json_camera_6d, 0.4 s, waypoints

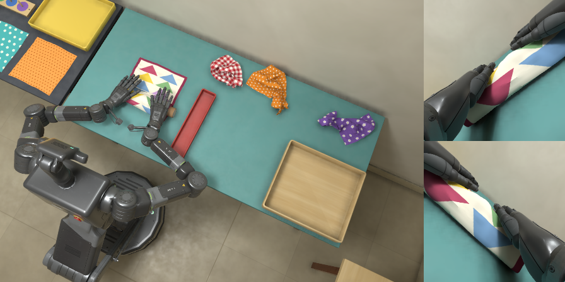R -261 -167 1746, 11 -25 96, 20 -94 -26, 30, tips 56 104 75, 26 144 97, 4 153 102, -18 145 97, -40 123 85. L -408 -235 1765, 31 -15 94, -52 80 30, 30, tips 57 -103 75, 27 -143 97, 4 -153 102, -18 -145 98, -40 -123 85. Base. Camera 1626, 1 -28 -96
{"right": {"position": [-0.261, -0.167, 1.746], "rotation": [-0.974, -0.220, 0.051, 0.200, -0.944, -0.263], "gripper": 0.030, "thumb": [0.056, 0.104, 0.075], "index": [0.026, 0.144, 0.097], "middle": [0.004, 0.153, 0.102], "ring": [-0.018, 0.145, 0.097], "little": [-0.040, 0.123, 0.085]}, "left": {"position": [-0.408, -0.235, 1.765], "rotation": [0.798, 0.579, -0.168, -0.518, 0.801, 0.300], "gripper": 0.030, "thumb": [0.057, -0.103, 0.075], "index": [0.027, -0.143, 0.097], "middle": [0.004, -0.153, 0.102], "ring": [-0.018, -0.145, 0.098], "little": [-0.040, -0.123, 0.085]}, "base": [0.000, 0.000, 0.000]}

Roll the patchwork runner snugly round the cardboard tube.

{"right": {"position": [-0.266, -0.156, 1.744], "rotation": [-0.974, -0.220, 0.055, 0.199, -0.944, -0.262], "gripper": 0.030, "thumb": [0.057, 0.104, 0.075], "index": [0.026, 0.144, 0.097], "middle": [0.004, 0.153, 0.101], "ring": [-0.018, 0.145, 0.097], "little": [-0.040, 0.123, 0.085]}, "left": {"position": [-0.414, -0.223, 1.764], "rotation": [0.798, 0.580, -0.162, -0.520, 0.800, 0.299], "gripper": 0.030, "thumb": [0.056, -0.103, 0.075], "index": [0.027, -0.143, 0.097], "middle": [0.004, -0.153, 0.102], "ring": [-0.018, -0.144, 0.098], "little": [-0.040, -0.123, 0.085]}, "base": [0.000, 0.000, 0.000]}
